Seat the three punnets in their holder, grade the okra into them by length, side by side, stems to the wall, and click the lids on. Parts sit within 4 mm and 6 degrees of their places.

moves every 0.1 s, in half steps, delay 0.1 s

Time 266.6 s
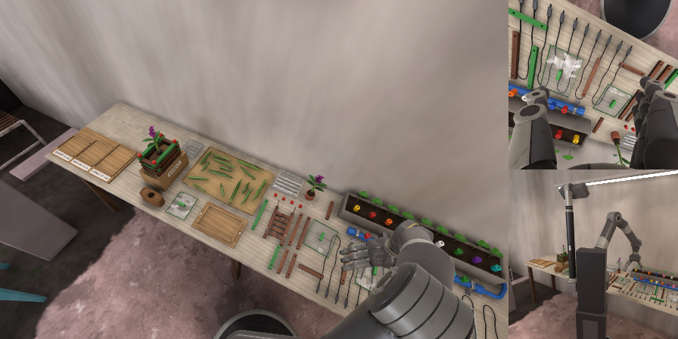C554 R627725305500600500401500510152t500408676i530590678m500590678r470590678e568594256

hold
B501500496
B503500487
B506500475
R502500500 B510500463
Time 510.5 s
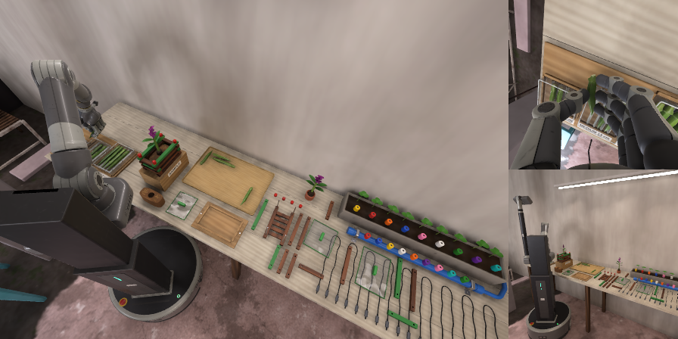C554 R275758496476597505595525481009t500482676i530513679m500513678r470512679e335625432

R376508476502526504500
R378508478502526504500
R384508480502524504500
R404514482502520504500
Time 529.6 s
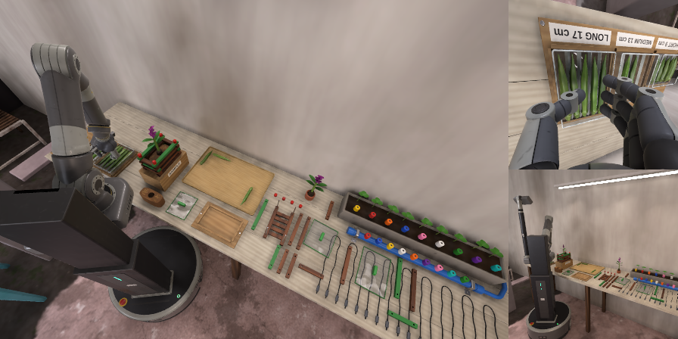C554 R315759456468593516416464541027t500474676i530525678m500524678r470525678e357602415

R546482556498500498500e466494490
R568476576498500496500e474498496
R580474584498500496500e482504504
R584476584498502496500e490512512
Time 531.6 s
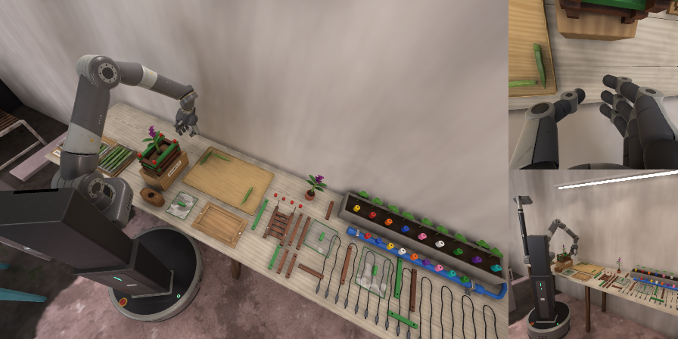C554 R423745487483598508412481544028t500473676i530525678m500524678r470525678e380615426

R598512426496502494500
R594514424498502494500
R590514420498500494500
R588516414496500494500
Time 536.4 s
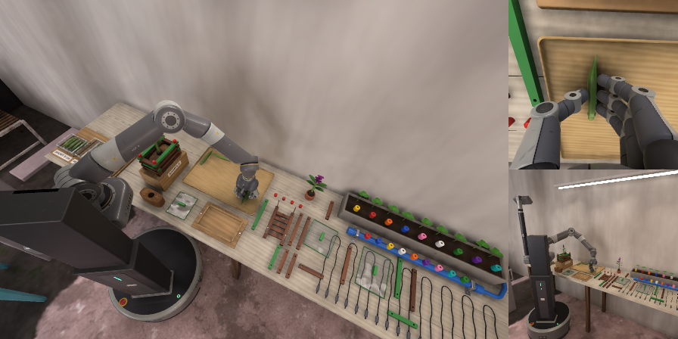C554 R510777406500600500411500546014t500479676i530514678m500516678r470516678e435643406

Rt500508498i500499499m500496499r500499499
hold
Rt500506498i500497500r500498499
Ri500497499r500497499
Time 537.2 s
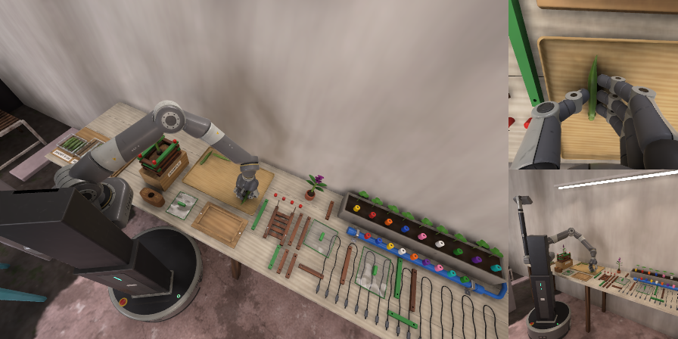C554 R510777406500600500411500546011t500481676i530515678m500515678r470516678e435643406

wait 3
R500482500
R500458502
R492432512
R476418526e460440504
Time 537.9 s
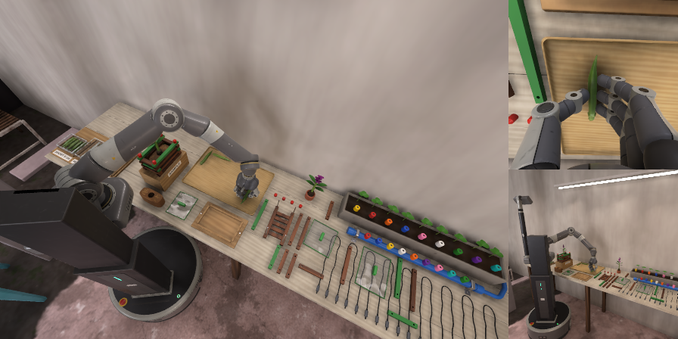C554 R510772406500600500411500546011t500481676i530515678m500515678r470516678e434640406

R452430556e446440518
R432452584500498500500e436452536
R422466598e432462542
R420470598e432468538
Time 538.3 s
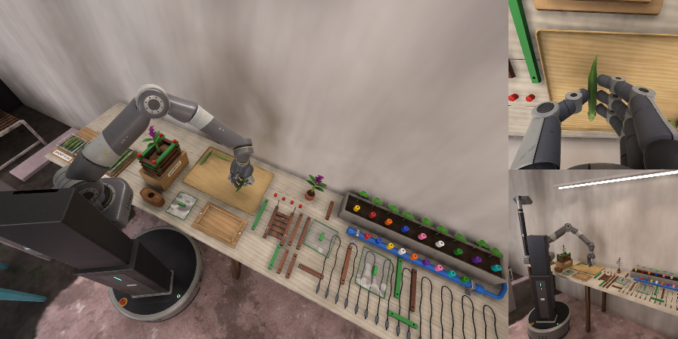C554 R498757420501600500411500545011t500481676i530515678m500515678r470516678e418625412

R420472596e434474536
R420472596e436478532
R420472598e436480528
R418474596e436482526
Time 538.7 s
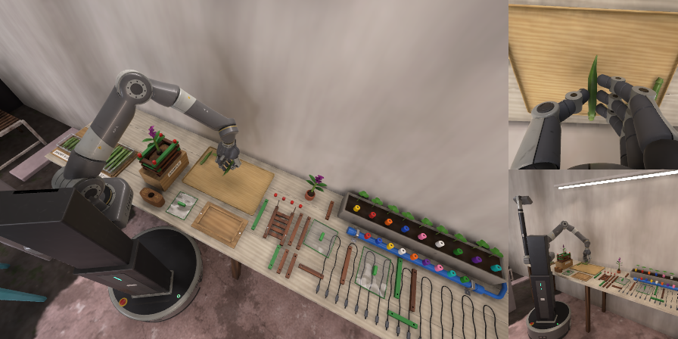C554 R482751439501600500411501545011t500481676i530515678m500515678r470516678e407621418

R414474592e438484524
R410476590500498502500e438486522
R408476586e438488518
R406478582e438490516
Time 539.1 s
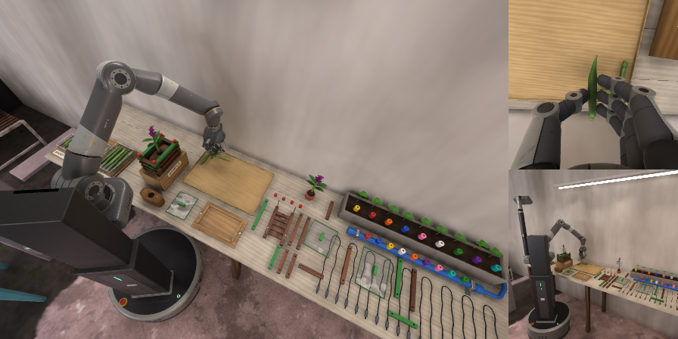C554 R463745460500600500410500544011t500481676i530515678m500515678r470516678e392617423

R402482578e438490512
R398484576e438490510
R394486570e438492508
R390488564e438494506
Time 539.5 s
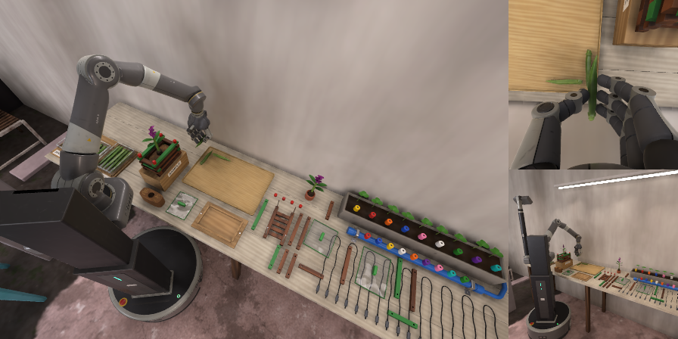C554 R440741477500600500410500544011t500481676i530515678m500515678r470516678e378615426

R386490558500498500500e440494504
R384492554
R382496546
R378500540
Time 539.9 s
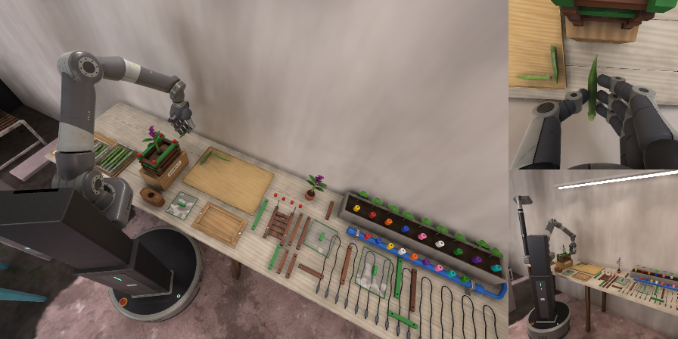C554 R412739491501600500410500544011t500481676i530515678m500515678r470516678e360613427

R376502532
R376504526e446498492
R374508518500498502500e448498490
R374510512e444500488
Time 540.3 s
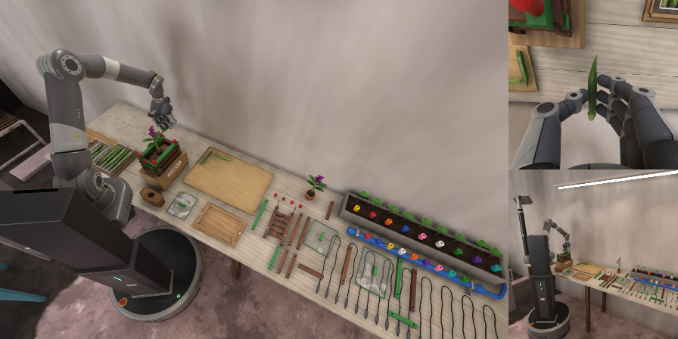C554 R384740498500600500410500543011t500481676i530515678m500515678r470516678e347613425

R372514506e440502488
R372516500e442502486
R374518494e442504484
R376520488e442506482
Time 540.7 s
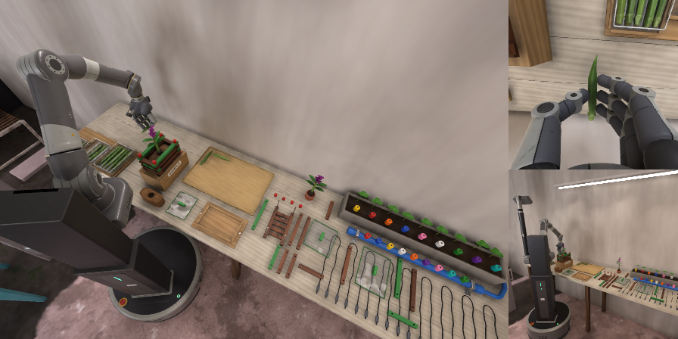C554 R359742498500600500410500543011t500481676i530515678m500515678r470516678e337613423

R374522480e442506480
R376522476e444508478
R378524472500498500500e444510478
R378526468e444512476
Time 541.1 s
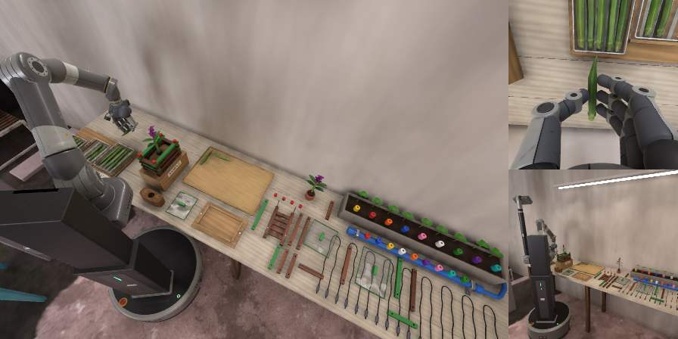C554 R331747494500600500410500543011t500481676i530515678m500515678r470516678e323615418

R380528464e444514474
R382530460e446518474
R384530460e446520474
R382528460e446522474
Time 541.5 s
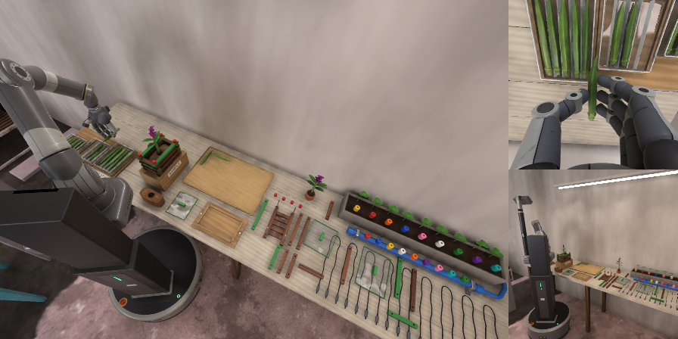C554 R301754485500600500409500542011t500481676i530515678m500515678r470516678e308620411

R386528460e448524474
R396530462e452528476
R428538474e464532490
R462546486500498502500e476532502
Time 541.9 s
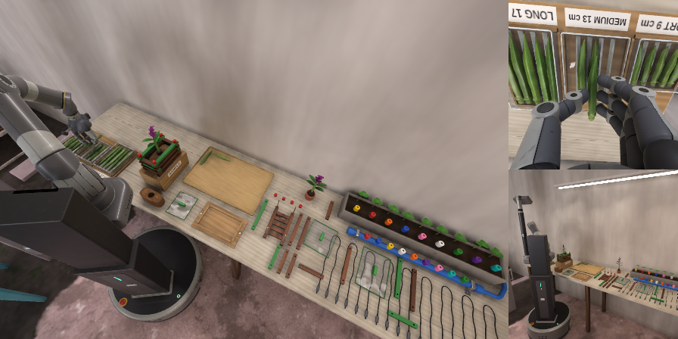C554 R279760477500600500409500542011t500481676i530515678m500515678r470516678e299624407

R486540496e488526510
R498530498e496516510
R502514500e500508508
R502504500e500502502
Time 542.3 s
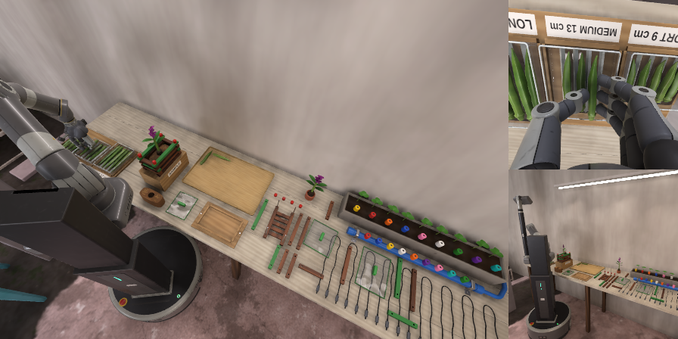C554 R274769475500600500409500541011t500481676i530515678m500515678r470516678e295631408

hold
hold
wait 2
R502498502
hold
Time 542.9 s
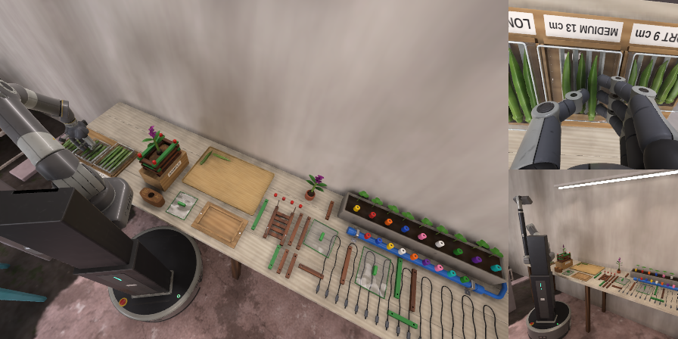C554 R274769475499600500409500541011t500481676i530515678m500515678r470516678e295631408

hold
hold
R498500502500502498500
Rt500504499i500499500m500498500
R498500502t500501500m500499500r500499500
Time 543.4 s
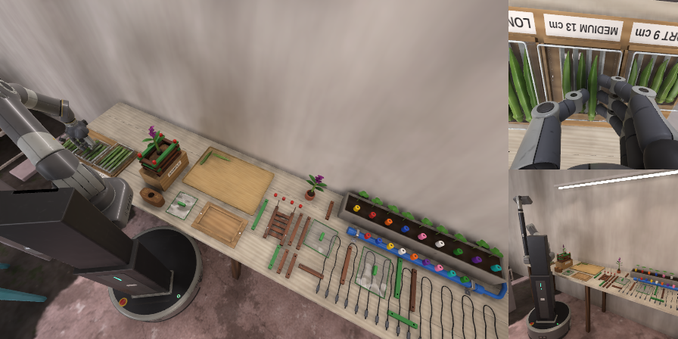C554 R274769475500600500409500542011t500481676i530515678m500515678r470516678e295631408

Rt500499500i500501500m500501500r500501500
R500500500t500498500i500502500m500502500r500502500
Rt500497500i500504500m500503500r500504500
Rt500496500i500505500m500504500r500505500
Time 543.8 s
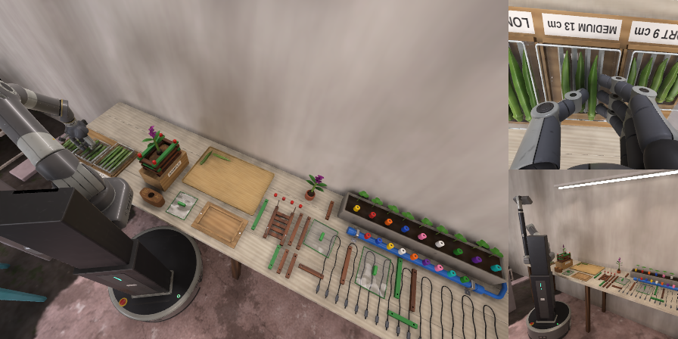C554 R274769476500600500409500542015t500479676i530517678m500517678r470517678e295631408

Ri500505500m500505500
hold
hold
hold
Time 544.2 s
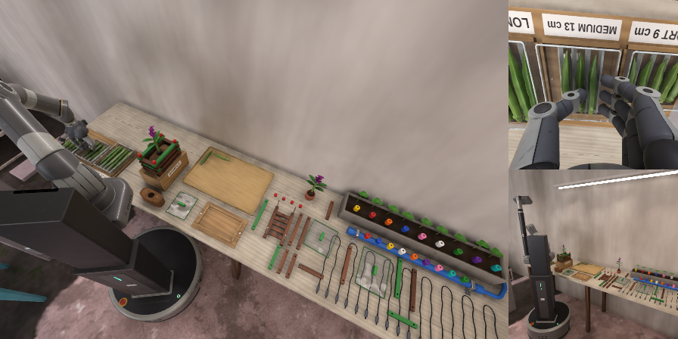C554 R274769476500600500409500542022t500476676i530521678m500522678r470522678e295631408

R500496500
R500480500
R506464502500502500500t500498500i500502500m500502500r500502500
R530458516500508500500
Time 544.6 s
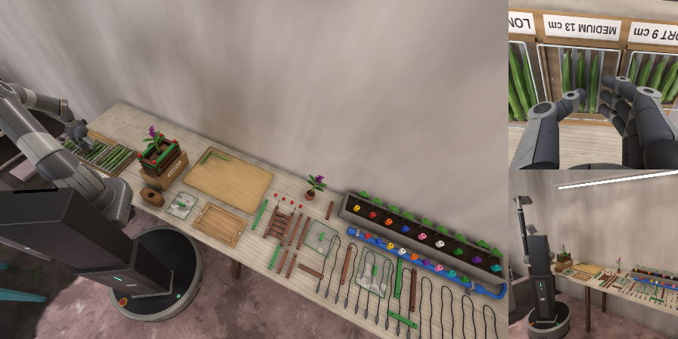C554 R274767476500600500409500542023t500476676i530522678m500522678r470522678e295630407

R558460534500514500500i500502500r500502500e534474516
R588468548500518500500
R608478554500522500500
R614484552500526500500
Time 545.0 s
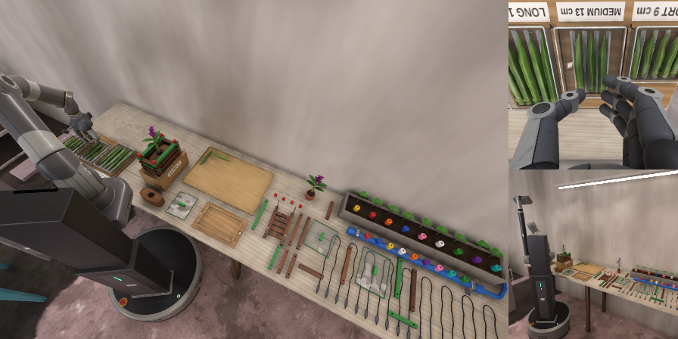C554 R286759482500600500414500551027t500474676i530524678m500524678r470524678e301625410

R616486548500528500500e550494538
R620486544500528500500
R622488538500526500500
R622490532500526500500
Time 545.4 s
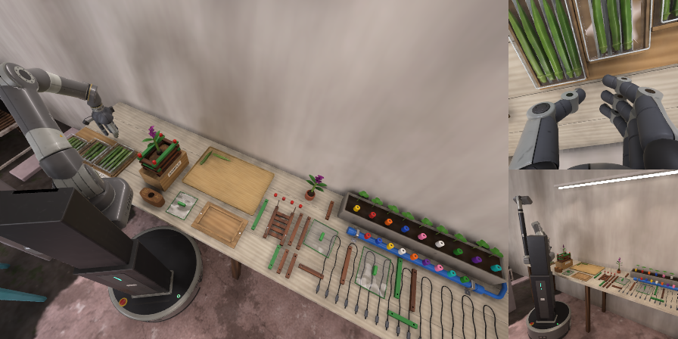C554 R311756494500600500426500567027t500474676i530524678m500524678r470524678e312623418

R624490526500528500500e552496530
R626492520500528500500e554496530
R628494514500528500500e552500528
R626496508500528500500e552502526
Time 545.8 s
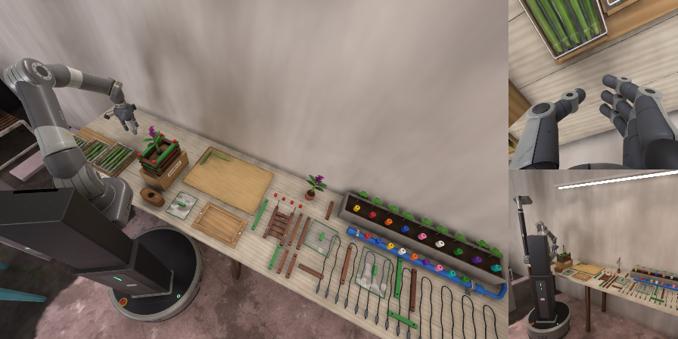C554 R339753500500600500442500581027t500474676i530524678m500524678r470524678e323623425

R624498504500530498500e552504524
R628498498500530498500
R628500494500528500500
R626502488500528500500
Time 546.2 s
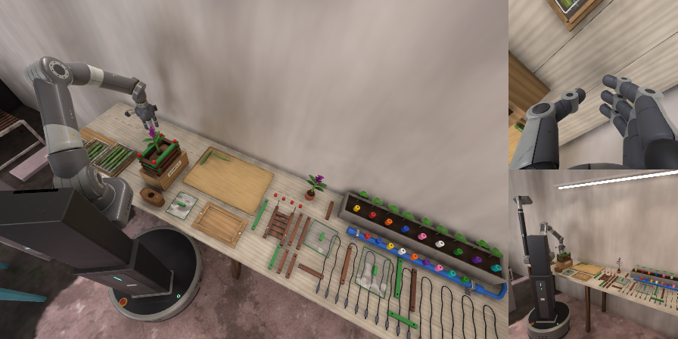C554 R371753501500600500464500593027t500474676i530524678m500524678r470524678e338624432

R626504484500528500500
R624506478500528500500e562508516
R624506474500528498500e566508514
R624506470500528498500
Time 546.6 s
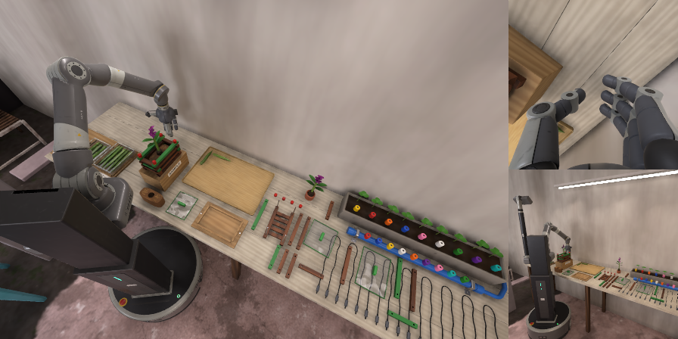C554 R399754497499600500485500599027t500474676i530524678m500524678r470524678e352626436

R622508466502528500500
R620510462502528500500
R620510460500528498500
R618512456500528498500
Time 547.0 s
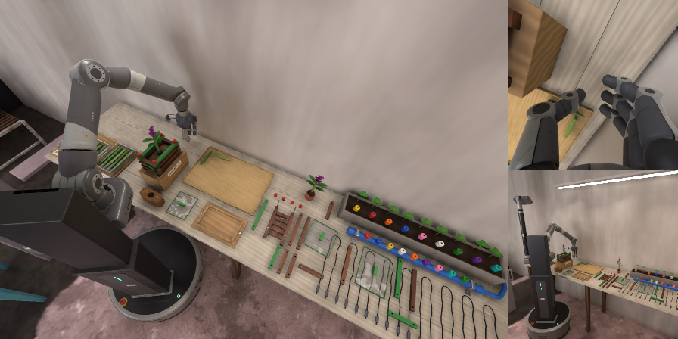C554 R423756491499600500504500600027t500474676i530524678m500524678r470524678e363629438

R616512454500526500500e576520502
R616514450500526500500e580522498
R614514448500526500500e574526496
R600516452500524498500e568526494
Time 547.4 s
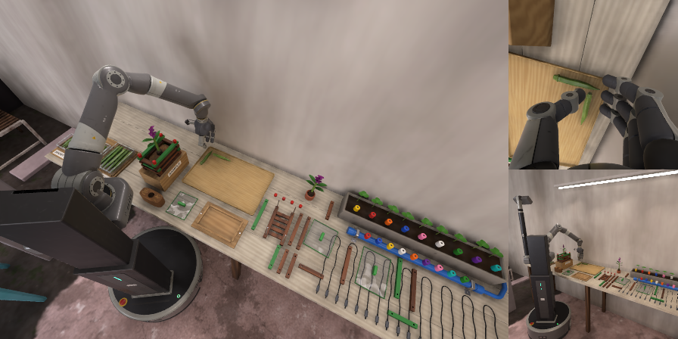C554 R449758481500600500525500597027t500474676i530524678m500524678r470524678e379634439

R584518460502520498500e558526494
R554526474502512498500e536524498
R524530488
R504520498500502500500
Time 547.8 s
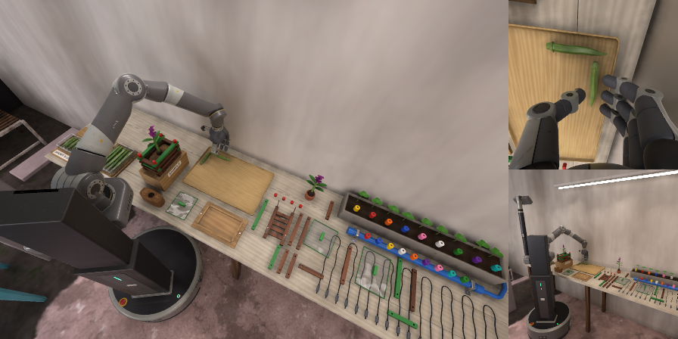C554 R468764472500600500539500592027t500474676i530524678m500524678r470524678e393641439

hold
hold
hold
hold
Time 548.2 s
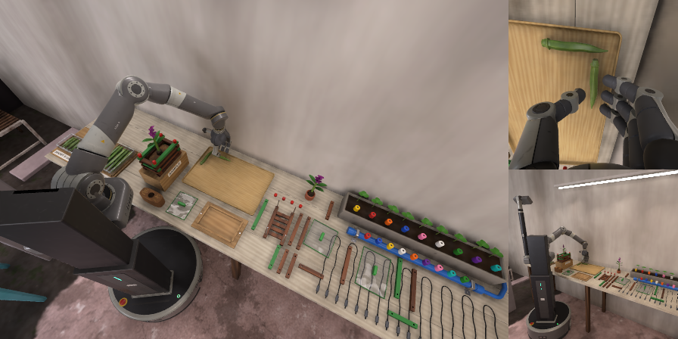C554 R469766472500600500540500592027t500474676i530524678m500524678r470524678e393642439

hold
R498512500
R498526500
R498538500
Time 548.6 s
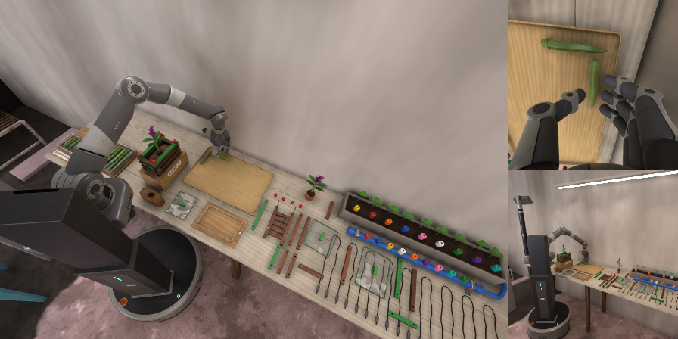C554 R468766472500600500540500592027t500474676i530524678m500524678r470524678e393642439

R498540500
R498534500
R500522500
R500510500
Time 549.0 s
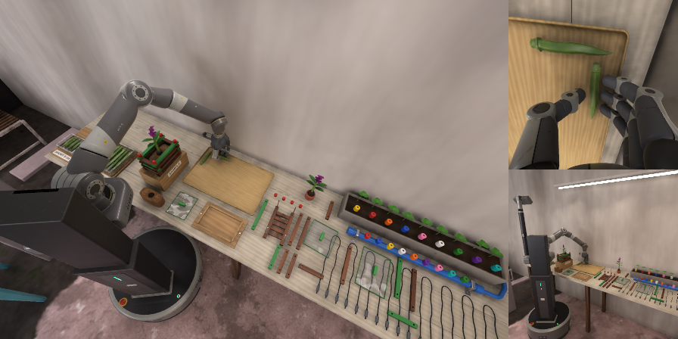C554 R468775472500600500540500592027t500474676i530524678m500524678r470524678e395648441

hold
hold
Rt500505500i500495500m500495500r500496500
R500500500t500506500m500494500r500495500
Rt500506500i500495500m500494500r500495500
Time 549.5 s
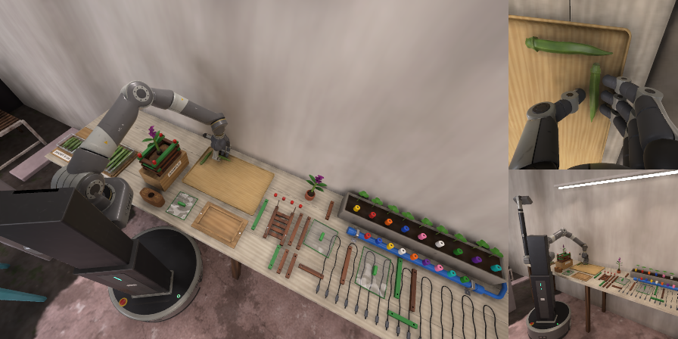C554 R468776472500600500540500592025t500475676i530523678m500523678r470524678e395649441

Rt500506500i500495500m500494500r500495500
Rt500506500i500495500m500494500r500495500
Rt500506500i500495500m500494500r500495500
Rt500501499i500494500m500499499r500495500
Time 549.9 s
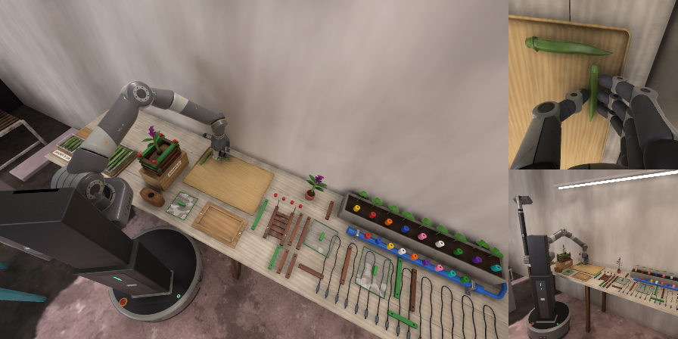C554 R468776472500600500540500592011t500482677i530517678m500516679r470517678e395649441

Rt500503498i500499499m500497498r500499499
Rt500507497i500498499m500496498r500498499
Rt500509497m500495499
Ri500497499m500496499
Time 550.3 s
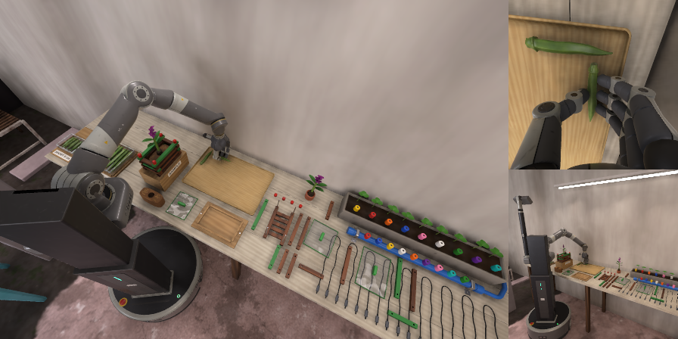C554 R468776472500600500540500592011t500482676i530515678m500515678r470516678e395649441

Rr500497499
Rm500495498
hold
hold
R500482500
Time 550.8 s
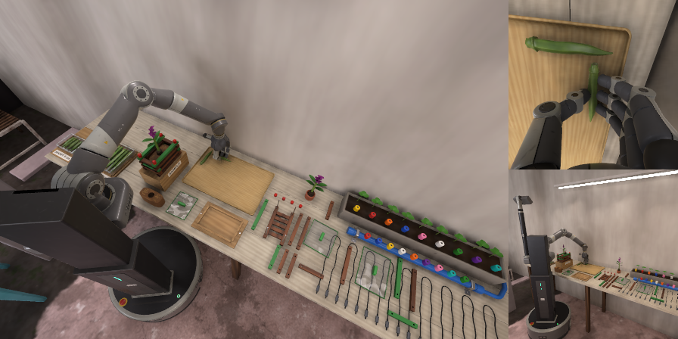C554 R468776472500600500540500592009t500483676i530516679m500515679r470516678e395649441

R498460502
R486436506498492500500
R468422512498480500500
R436438530498462500500e450444492
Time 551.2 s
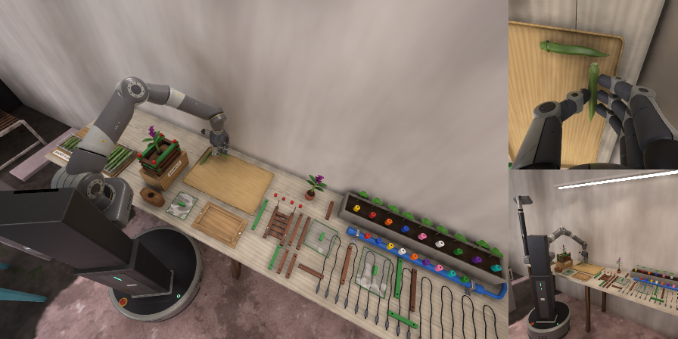C554 R465763474500600500533500594009t500483676i530516679m500515679r470516678e390640439

R408462544498444500500
R394478550496436500500
R390482550496436500500
R392484548496436500500
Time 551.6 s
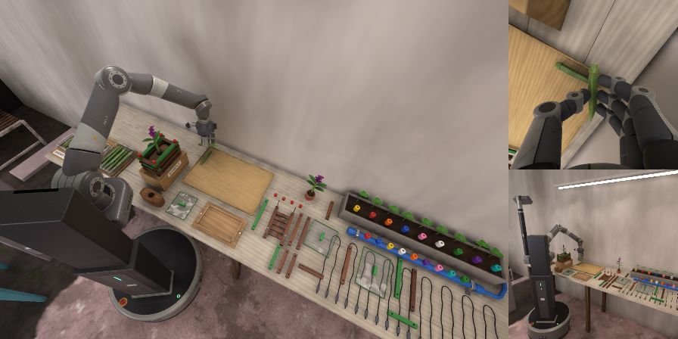C554 R445758482501600498494502600009t500483676i530516679m500515679r470516678e379633439

R394484548496436500500e444478494
R394486548498436500500
R396484546498434500500
R394486540498434500500
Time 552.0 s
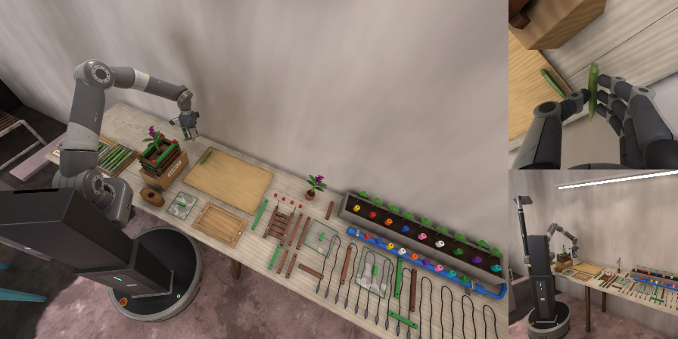C554 R422754493502600497447504584009t500483676i530516679m500515679r470516678e365628437

R396488538498436500500
R396490534498438500500e454486490
R398490532498438498500e458484486
R398492526498436498500
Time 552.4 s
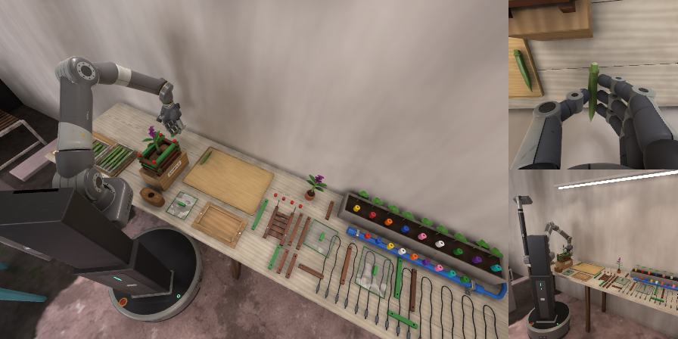C554 R398751501505600497413505548009t500483676i530516679m500515679r470516678e354624435

R400494522500436498500
R400494520500436498500
R400494518500436498500
R402496514500436498500e452494484
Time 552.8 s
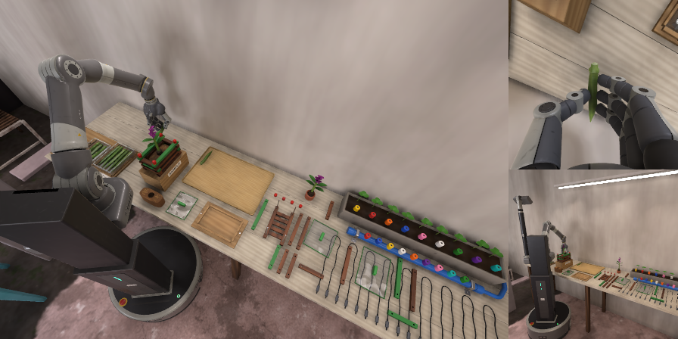C554 R373750506508600500400508494009t500483676i530516679m500515679r470516678e342621431

R402498510500436498500e444498482
R402498506500436500500e448498482
R404500504502436500500e450498480
R406502500502436498500e454496478
